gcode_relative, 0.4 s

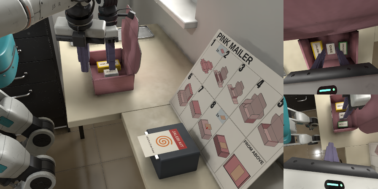R 370 -211 172, 0 28 -96, 96 -26 -7, 0. L 480 -22 65, 0 0 -100, -2 -100 0, 46. Base. Camera 337 -970 607, 22 78 -59, 96 -27 1

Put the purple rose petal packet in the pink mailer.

T2 G91 G1 X-1.5 Y43.7 Z33.8 A-0.2 B0.2 C-6.8 S46.2
